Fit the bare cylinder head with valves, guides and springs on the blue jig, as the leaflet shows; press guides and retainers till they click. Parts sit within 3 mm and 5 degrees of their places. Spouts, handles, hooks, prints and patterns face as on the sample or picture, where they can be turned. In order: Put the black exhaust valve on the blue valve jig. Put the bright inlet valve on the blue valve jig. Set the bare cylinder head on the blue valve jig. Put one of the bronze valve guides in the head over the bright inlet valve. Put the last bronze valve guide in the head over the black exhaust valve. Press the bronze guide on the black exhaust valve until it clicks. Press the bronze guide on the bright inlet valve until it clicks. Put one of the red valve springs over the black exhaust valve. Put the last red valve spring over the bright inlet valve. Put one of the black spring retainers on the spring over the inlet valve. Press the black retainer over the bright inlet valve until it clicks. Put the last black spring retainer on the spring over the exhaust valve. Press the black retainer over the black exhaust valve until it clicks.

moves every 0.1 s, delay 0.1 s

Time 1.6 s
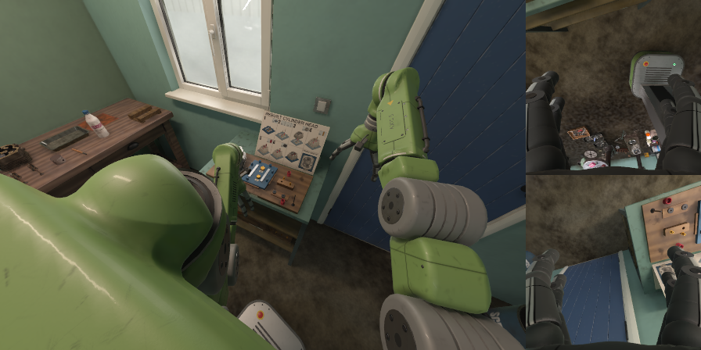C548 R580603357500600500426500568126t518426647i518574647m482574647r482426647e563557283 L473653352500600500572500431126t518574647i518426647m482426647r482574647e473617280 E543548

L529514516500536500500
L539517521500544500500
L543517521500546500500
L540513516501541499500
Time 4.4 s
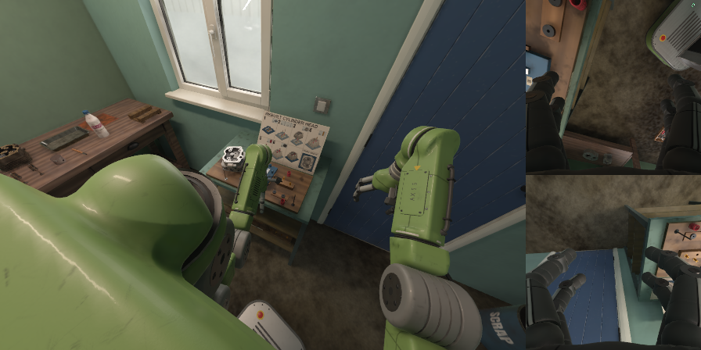C548 R594621329502599511411497546080t518449647i518544647m482544647r482456647e566585256 L497663364500600499490499400126t518574647i518426647m482426647r482574647e479621292 E543548

R518523464503490499500t500509500i500496500m500496500r500504500
R518523463503490499500t500508500e499520467
R518523462503490499500t500503500i500489499m500489499r500511499
R519524460503490499500i500499500m500499500r500501500
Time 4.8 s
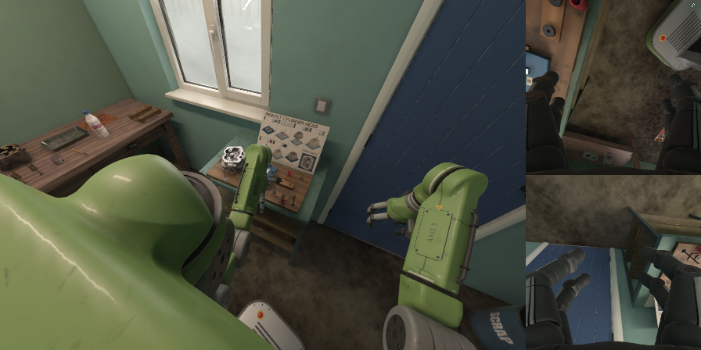C548 R602631314501599516405496531065t518459647i518540647m482540647r482460647e566596242 L497663364500600499490499400126t518574647i518426647m482426647r482574647e479621292 E543548

R520526459503489498500t500502500
R520526459504489498500i500504500m500504500r500496500
R520527458504489499500
R521527458503489499500
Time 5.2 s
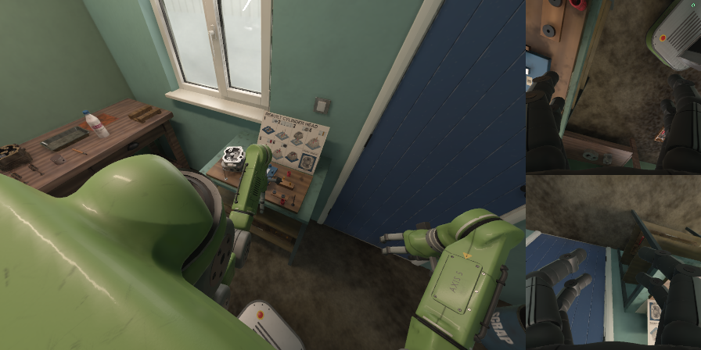C548 R611643296500597523401497514062t518461647i518538647m482538647r482462647e564605227 L497663364500600499490499400126t518574647i518426647m482426647r482574647e479621293 E543548

R521526458503489498500
R520526459504489498500
R519525461504489499500
R516522465503491499500
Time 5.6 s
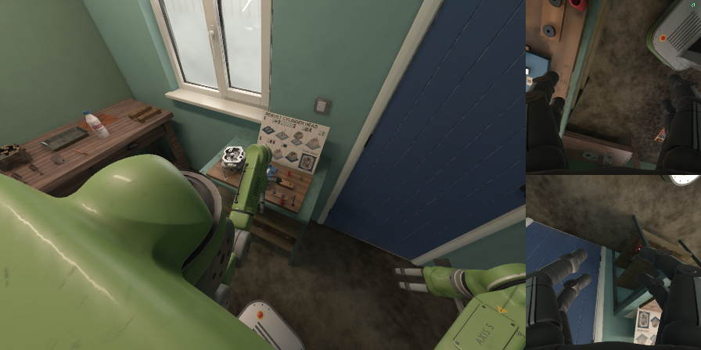C548 R620655279498596529400498497062t518461647i518539647m482539647r482461647e562611216 L497663364500600500490499400126t518574647i518426647m482426647r482574647e479621293 E543548

R512515475502493498500
R507510484501496499500
R503504492
hold
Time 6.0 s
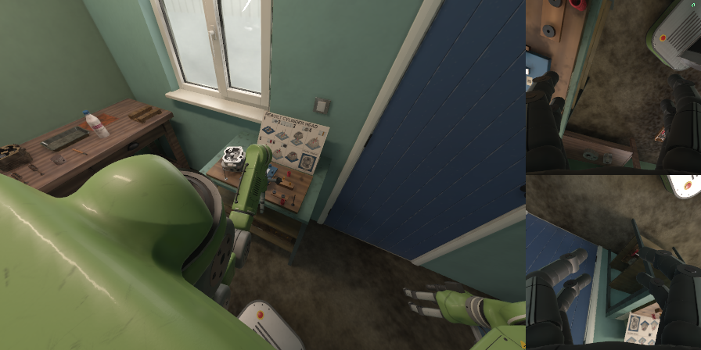C548 R624661269496595531401500488062t518461647i518539647m482539647r482461647e561614212 L497663365500600500490500400126t518574647i518426647m482426647r482574647e479621293 E543548

hold
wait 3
R499499499 L499499499
hold
hold
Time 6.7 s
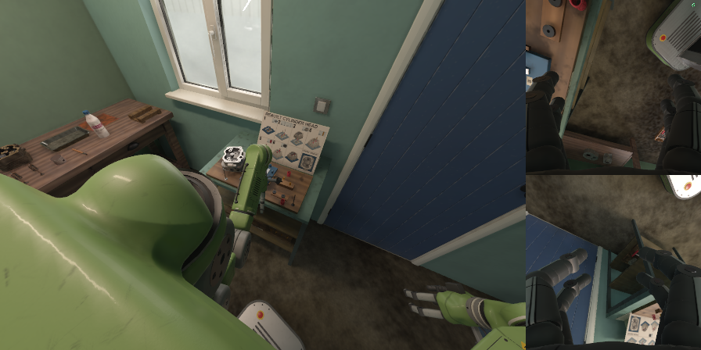C548 R625661269496595531401500488062t518461647i518539647m482539647r482461647e561614212 L497663364500600500490500400126t518574647i518426647m482426647r482574647e479621293 E543548

L499500499
B501503502
B505511505
R499499500 B509520510
B513530515
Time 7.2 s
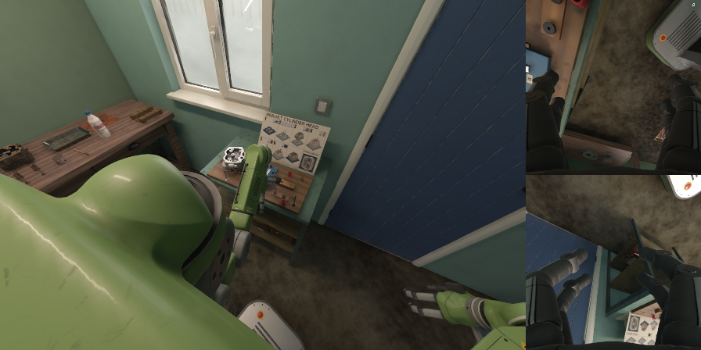C548 R624661270496595531401500488062t518461647i518539647m482539647r482461647e560614214 L496663365500600500490500400126t518574647i518426647m482426647r482574647e477621295 E543548

B517539519
B520546522
B522551525
B523556528
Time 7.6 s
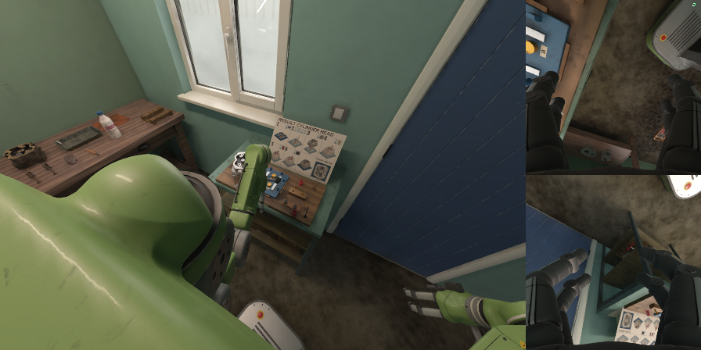C548 R624661270496595531401500488062t518461647i518539647m482539647r482461647e560614213 L496663365500600500490500400126t518574647i518426647m482426647r482574647e478621294 E543548

B524558529
B525559530
B525559530
B524557528
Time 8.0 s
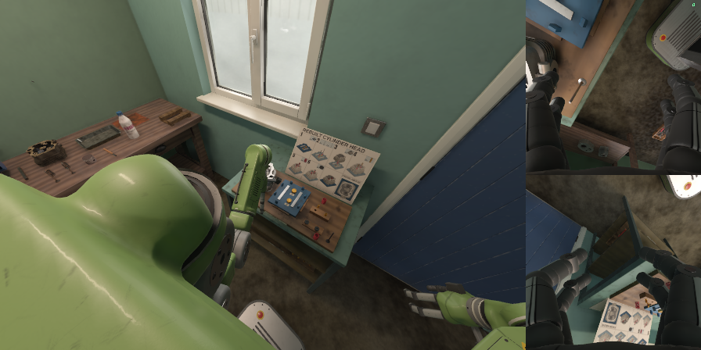C548 R624661269496595531401500488062t518461647i518539647m482539647r482461647e561614212 L496663364500600500490500400126t518574647i518426647m482426647r482574647e478621293 E543548

B522553526
B521548524
B518542521
B515534517
